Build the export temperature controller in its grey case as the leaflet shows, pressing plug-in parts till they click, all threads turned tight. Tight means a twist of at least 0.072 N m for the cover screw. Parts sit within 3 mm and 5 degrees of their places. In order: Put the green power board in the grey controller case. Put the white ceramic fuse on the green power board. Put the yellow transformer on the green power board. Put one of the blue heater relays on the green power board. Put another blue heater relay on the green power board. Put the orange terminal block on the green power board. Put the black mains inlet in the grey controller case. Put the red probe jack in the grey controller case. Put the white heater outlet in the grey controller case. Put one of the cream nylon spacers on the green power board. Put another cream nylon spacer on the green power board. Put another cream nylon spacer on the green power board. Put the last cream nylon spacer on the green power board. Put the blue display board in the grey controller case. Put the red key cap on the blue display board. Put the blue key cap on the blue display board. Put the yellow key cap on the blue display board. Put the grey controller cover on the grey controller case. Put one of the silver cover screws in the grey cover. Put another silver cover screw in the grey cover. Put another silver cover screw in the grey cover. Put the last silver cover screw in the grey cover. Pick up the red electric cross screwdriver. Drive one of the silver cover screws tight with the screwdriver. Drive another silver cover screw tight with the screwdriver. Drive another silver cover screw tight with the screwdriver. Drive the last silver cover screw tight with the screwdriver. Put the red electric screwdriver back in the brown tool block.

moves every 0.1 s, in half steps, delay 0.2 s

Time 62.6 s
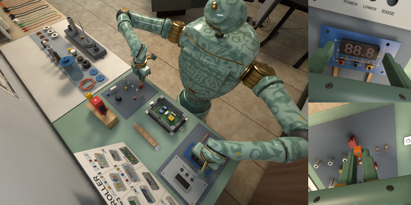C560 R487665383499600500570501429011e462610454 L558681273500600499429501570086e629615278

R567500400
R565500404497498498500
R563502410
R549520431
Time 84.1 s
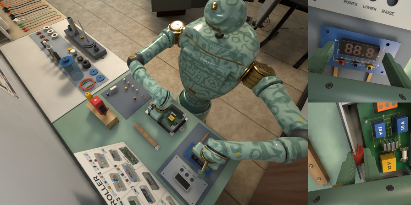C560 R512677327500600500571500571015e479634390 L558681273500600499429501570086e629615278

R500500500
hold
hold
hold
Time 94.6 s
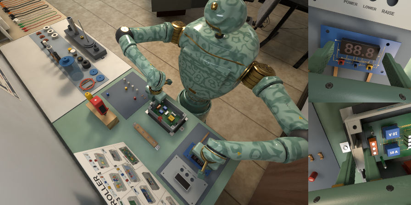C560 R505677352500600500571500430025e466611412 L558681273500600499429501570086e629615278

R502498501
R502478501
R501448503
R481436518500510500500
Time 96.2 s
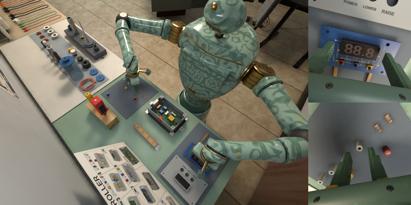C560 R475678380500600500526500403028e460614450 L558681273500600499429501570086e629615278

hold
R502512501
R503522499500498500500
R503518499
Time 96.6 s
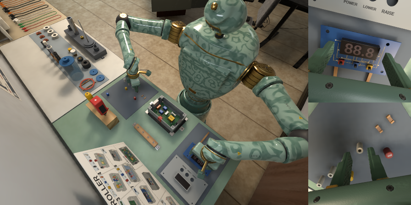C560 R475679380500600500526500403028e460614450 L558681273500600499429501570086e629615278

R500508500
hold
hold
R502500501498500499472
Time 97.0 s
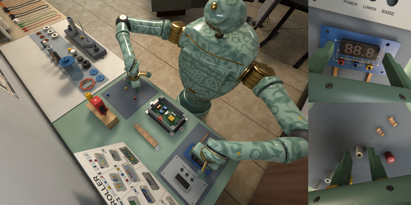C560 R475683380500600500527500404028e460616449 L558681273500600499429501570086e629615278

hold
hold
hold
hold
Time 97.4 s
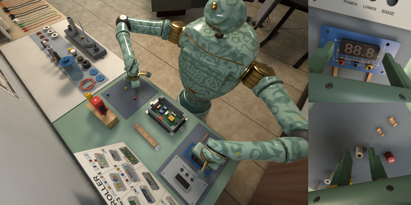C560 R475683380500600499527499404028e460616449 L558681273500600499429501570086e629615278

hold
hold
hold
R500456500
R504414498
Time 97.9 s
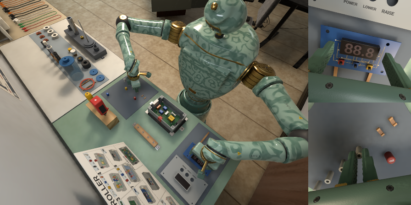C560 R475683380500600499527499404010e460616449 L558681273500600499429501570086e629615278

R524404485
R547414466502500501500
R570450446
R589482432
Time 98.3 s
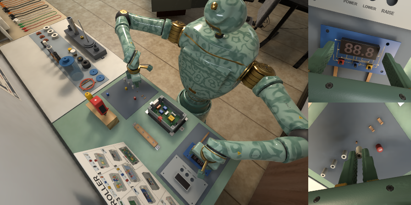C560 R479666378500600499526499404010e461610449 L558681273500600499429501570086e629615278

R597496428
R598500426
R598500426
R597500428
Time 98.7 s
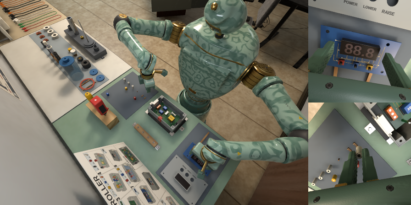C560 R498662363499600501526501404010e463605428 L558681273500600499429501570086e629615278

R598500426
R598502426
R597502428
R591504433
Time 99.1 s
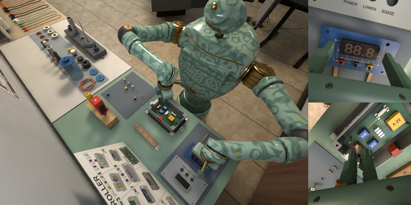C560 R519662346499600501526501404010e471604404 L558681273500600499429501570086e629615278

R569520448
R544538467
R517534485
R505522496
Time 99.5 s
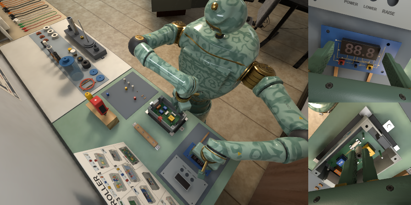C560 R535664334499600501527501404010e485605385 L558681273500600499429501570086e629615278

hold
R502502501
hold
hold
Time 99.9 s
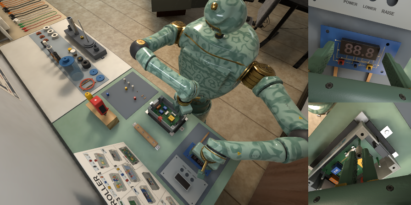C560 R537669332500600500526500404010e487608383 L558681273500600499429501570086e629615278

R500500500
R500504500
R502508501
R502508501
R500510500500502500500
R500510500
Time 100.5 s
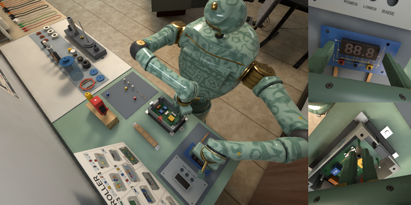C560 R537670332500600500526500404010e487609383 L558681273500600499429501570086e629615278

R499512502
R499512502
R500510500
R500510500
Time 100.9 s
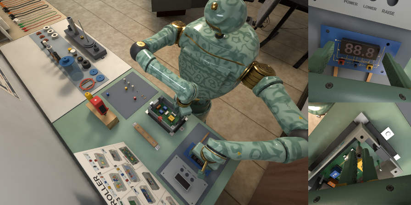C560 R537673332500600500526500403010e487611382 L558681273500600499429501570086e629615278

R500510500
R499510502
R499510502
R500510500
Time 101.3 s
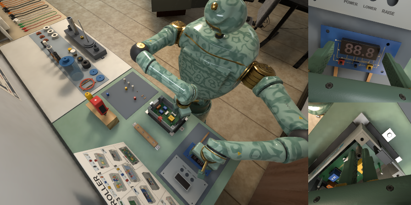C560 R537675332500600500526500403010e487612382 L558681273500600499429501570086e629615278

R500510500
R500512500
R499512502
R499510502
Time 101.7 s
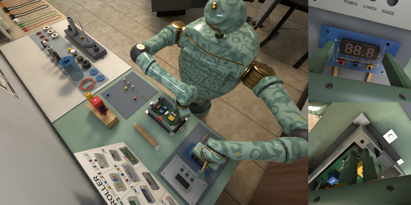C560 R537677332500600500526500403010e487614382 L558681273500600499429501570086e629615278

R500510500
R500510500
R500514500
R500500500
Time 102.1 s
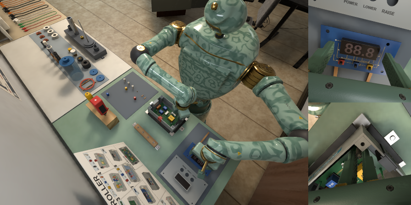C560 R537680332500600500526500403010e487615382 L558681273500600499429501570086e629615278

hold
hold
hold
hold
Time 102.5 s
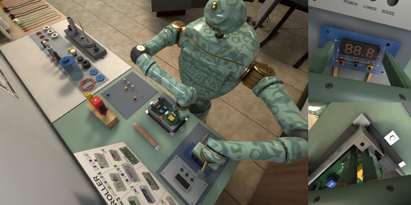C560 R537680332500600500526500403010e487615382 L558681273500600499429501570086e629615278

hold
R500500500500500500510
R499500502500500500506
hold
R502470501
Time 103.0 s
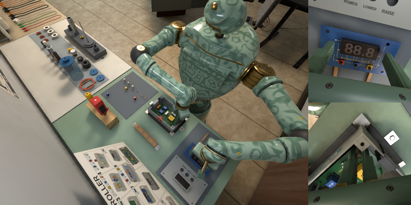C560 R537680332500600500526500403015e487615382 L558681273500600499429501570086e629615278

R502432501
R482422517500508500500
R455432538500518500500
R432458555500528500500
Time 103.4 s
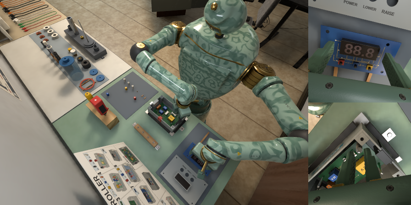C560 R537672332500600500526500403016e487610382 L558681273500600499429501570086e629615278

R416486567501536498512
R409500574501540498500
R408504576502540501500
R408504576502540501500
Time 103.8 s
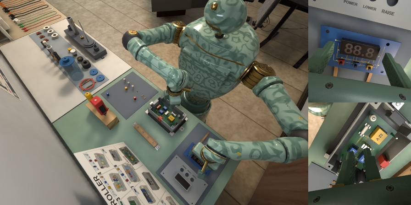C560 R524663343501600499506499400018e475605397 L558681273500600499429501570086e629615278

R409504574502540501500e456514608
R408504576502540501500e466518607
R407506577502540501500e476512611
R408506576502540501500e486514606
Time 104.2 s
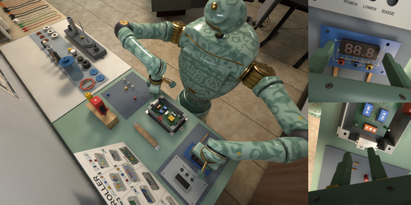C560 R504664359500600499476499403028e464607420 L558681273500600499429501570086e629615278

R408504573502540501500e495512605
R409510574502540501500
R413518572502538501500
R434538555502528501500
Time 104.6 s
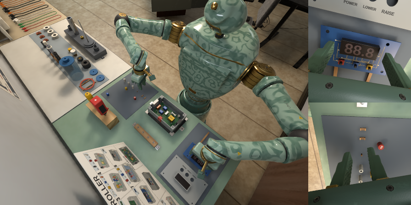C560 R484665375500600499448499415028e461610444 L558681273500600499429501570086e629615278

R459560535502518501500
R479560517
R494544506
R501524503
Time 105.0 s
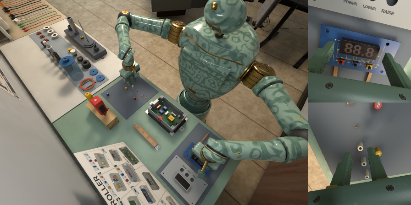C560 R469673387500600499430500428028e462616459 L558681273500600499429501570086e629615278

hold
hold
R502514501500502500500
R503524499
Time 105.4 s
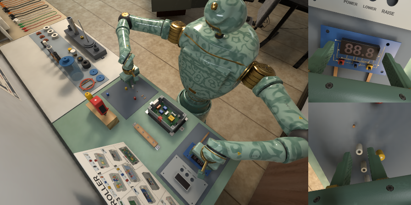C560 R468679388500600499430499429028e462618459 L558681273500600499429501570086e629615278

R500518500
R500508500
R502502501
hold
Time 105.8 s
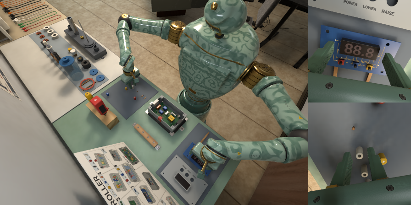C560 R468683387500600500429500429028e462620459 L558681273500600499429501570086e629615278

hold
R500498500500500500472
hold
hold
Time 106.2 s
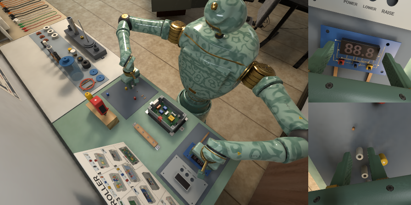C560 R469683387500600499429500429028e462620459 L558681273500600499429501570086e629615278

hold
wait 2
R502458501
R506416499
R528404483500502500500
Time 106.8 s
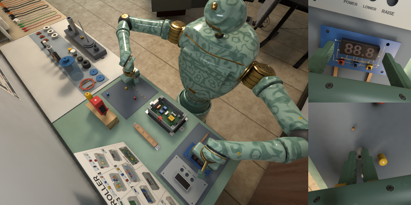C560 R468682387500600500429500429011e462620459 L558681273500600499429501570086e629615278

R556414463502504501500
R582448442502506501500
R603482429501508498500
R611498425499508497500e501490385
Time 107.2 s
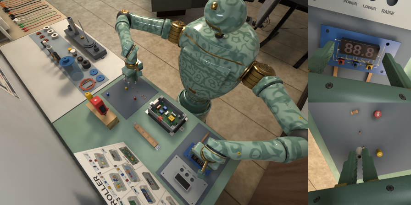C560 R475664383499600499428499430011e461612454 L558681273500600499429501570086e629615278

R612500426498508499500e512488378
R611498425498508499500e523498373
R606504429498508499500e530506380
R583522445498506499500
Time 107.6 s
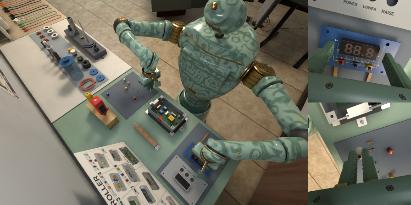C560 R500662365499600500424499435011e462608429 L558681273500600499429501570086e629615278

R555538465498504499500
R528534483
R508522496
R500510500
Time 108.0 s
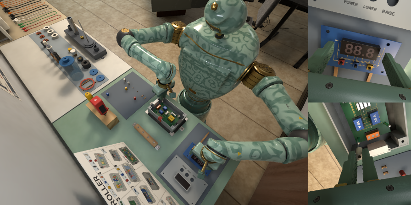C560 R516668355499600501421499438011e467611408 L558681273500600499429501570086e629615278

hold
hold
hold
R500502500
R500504500498500499500
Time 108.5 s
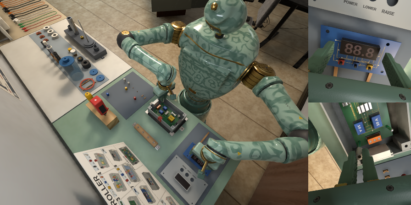C560 R516669354499600500421499439011e468613407 L558681273500600499429501570086e629615278

R502508501
R502510501
R500510500
R500510500
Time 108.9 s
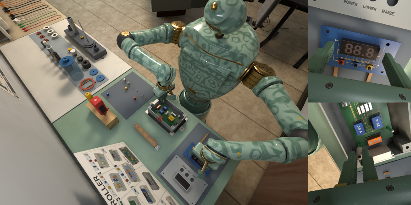C560 R516671354500600499421499439011e467614407 L558681273500600499429501570086e629615278

R502510501
R502510501
R502510501
R502510501
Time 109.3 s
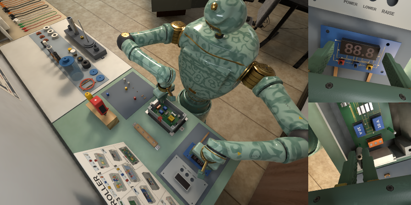C560 R516673354500600499421499439011e467616407 L558681273500600499429501570086e629615278

R502510501
R500510500
R500510500
R502510501
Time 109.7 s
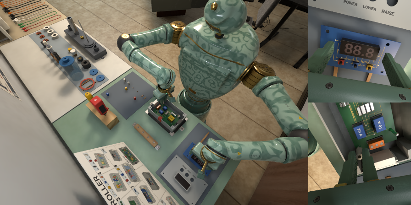C560 R516676354500600499421499439011e467617407 L558681273500600499429501570086e629615278

R502510501
R502510501
R502510501
R502510501
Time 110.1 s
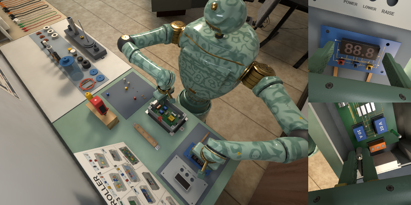C560 R516678354500600499421499439011e467619406 L558681273500600499429501570086e629615278

R500510500
R500514500
R500500500
hold
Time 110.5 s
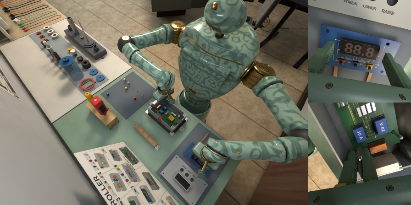C560 R516680354500600499421499439011e467619406 L558681273500600499429501570086e629615278

hold
hold
hold
hold
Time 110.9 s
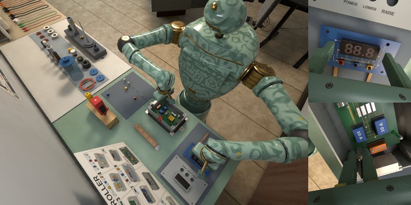C560 R516680354500600499421499439011e467619406 L558681273500600499429501570086e629615278

R502500501500500500510
R502500501500500500505
R502498501
R498472499
R499434502
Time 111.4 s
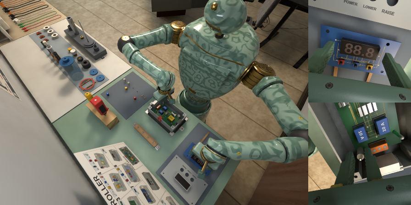C560 R516680354500600499421499439016e467619406 L558681273500600499429501570086e629615278

R481422518500508500500
R450432539501518498500
R422458558501526498500
R407488570500532500512
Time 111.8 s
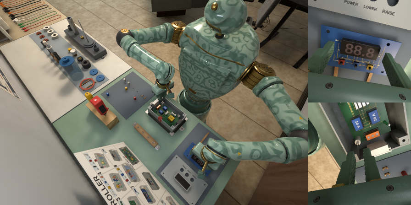C560 R513667357500600499418499442016e466613409 L558681273500600499429501570086e629615278

R401502576502534501500
R400506577502534501500
R398506576502536501500
R400506577502536501500
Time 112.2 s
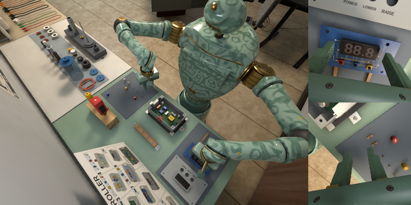C560 R495663370500600499408500460028e461611433 L558681273500600499429501570086e629615278

R400510577502534501500
R401516576502534501500
R424538560502526501500
R451562537502516501500
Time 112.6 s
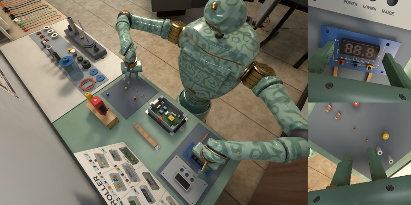C560 R471665388501600499401500489028e462614458 L558681273500600499429501570086e629615278

R475564519502508501500
R493546507
R499524502
R502508501
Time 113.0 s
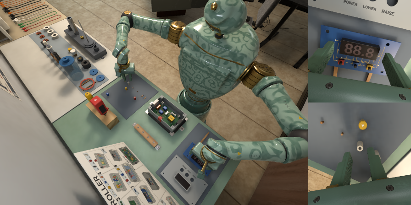C560 R461677395501600499400501500028e464620467 L558681273500600499429501570086e629615278

hold
hold
R500512500502500501500
R500522500
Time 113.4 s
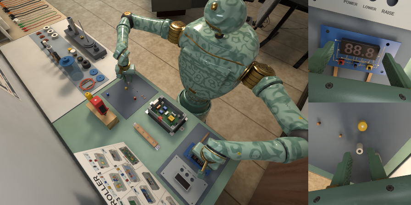C560 R461679395500600499400500500028e464621468 L558681273500600499429501570086e629615278

R502518501
R499508502
hold
R502500501
